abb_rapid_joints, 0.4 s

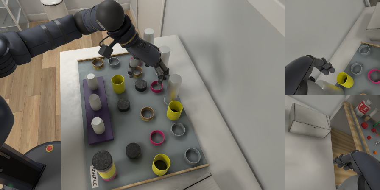R joints 90 57 -68 130 69 -95 68, 465 -197 253, 0 0 -100, 100 0 0, 96, tips 15 -12 123, 21 106 124, 4 106 125, -13 107 122, -28 104 102. L joints 76 58 -45 110 67 -97 40, 539 298 292, 0 -1 -100, -100 0 0, 83, tips 15 3 124, 23 -93 125, 6 -97 125, -10 -40 66, -21 -39 60. Torso joints 624. Base. Camera 604 -95 772, -11 56 -83, 98 22 2
T_ROB_R: MoveAbsJ [90.2,57.0,-67.6,129.7,69.2,-94.9,68.0], vmax, fine, tool0;
T_ROB_R: g_MoveTo 96.0;
T_ROB_R: Set_thumb [14.9,-12.0,123.1];
T_ROB_R: Set_index [21.1,105.6,124.2];
T_ROB_R: Set_middle [3.9,106.3,125.3];
T_ROB_R: Set_ring [-12.5,106.7,121.6];
T_ROB_R: Set_little [-28.2,104.3,102.2];
T_ROB_L: MoveAbsJ [76.2,58.3,-44.9,109.6,67.3,-96.6,39.8], vmax, fine, tool0;
T_ROB_L: g_MoveTo 82.9;
T_ROB_L: Set_thumb [15.3,3.2,124.3];
T_ROB_L: Set_index [23.2,-92.6,125.5];
T_ROB_L: Set_middle [5.9,-96.8,125.3];
T_ROB_L: Set_ring [-10.2,-40.2,66.3];
T_ROB_L: Set_little [-21.3,-38.8,59.9];
Set_torso [624.0];
Set_base [0.0,0.0,0.0];

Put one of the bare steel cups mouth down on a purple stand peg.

T_ROB_R: MoveAbsJ [90.2,57.1,-67.6,129.7,69.2,-94.9,67.9], vmax, fine, tool0;
T_ROB_L: MoveAbsJ [69.6,60.3,-40.9,92.0,77.3,-83.5,18.0], vmax, fine, tool0;
T_ROB_L: g_MoveTo 66.8;
T_ROB_L: Set_thumb [15.2,-8.7,124.3];
T_ROB_L: Set_index [23.2,-85.5,125.4];
T_ROB_L: Set_middle [5.9,-88.4,125.3];
T_ROB_L: Set_ring [-10.3,-40.2,65.3];
T_ROB_L: Set_little [-21.0,-38.7,59.6];
Set_base [-0.1,0.0,0.0];
